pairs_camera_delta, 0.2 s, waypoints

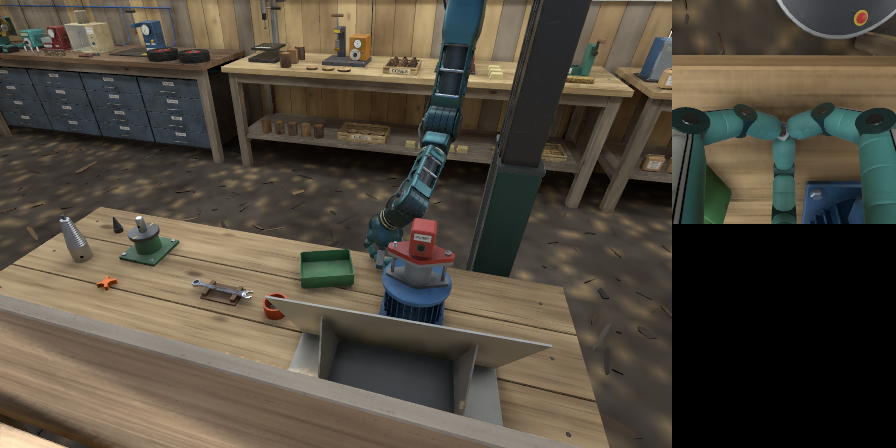R 131 116 1051, 1 83 56, 69 40 -60, 7, tips 0 -12 135, 10 6 136, -10 6 136. Base. Camera 692, -1 -83 -56

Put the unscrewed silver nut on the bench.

position x=+0 y=+6 z=+4 rotation rx=-0.1 ry=-0.1 rz=+0.1 grip=-7 thumb thumb_x=+0 thumb_y=+5 thumb_z=-3 index index_x=-11 index_y=-6 index_z=-8 middle middle_x=+11 middle_y=-6 middle_z=-9 | base forward=+0 left=+0 turn_left=+0.0
